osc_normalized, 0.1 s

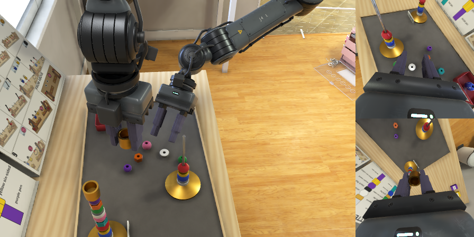R 573 -212 285, 0 0 -100, 67 74 0, 29. L 429 -86 93, 51 -60 -62, -77 -64 0, 41. Base. Camera 973 -292 738, -64 29 -71, 41 91 0

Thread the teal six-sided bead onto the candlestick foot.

[0.000, 0.000, 0.000, 0.000, 0.000, 0.000, 1.00, -0.128, -0.057, -0.014, 0.000, 0.000, 0.000, 0.13, 0.000, 0.000, 0.000]
